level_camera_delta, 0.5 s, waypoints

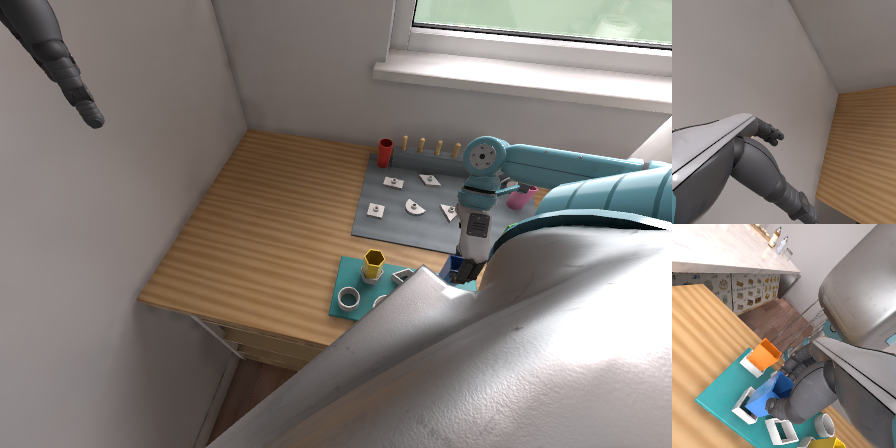R 253 535 284, -1 100 -1, -21 -1 -98, 30, tips 15 25 124, 21 70 125, 4 70 125. L -266 161 288, 0 100 0, 64 0 -77, 96, tips 15 12 123, 21 -106 124, 4 -106 125. Base. Head -40 54. Camera 660, 0 81 59, 100 0 0

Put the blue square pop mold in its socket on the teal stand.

R500512500500500500486t502516496i499489497m500494498 L500501500 B500501500 E501499
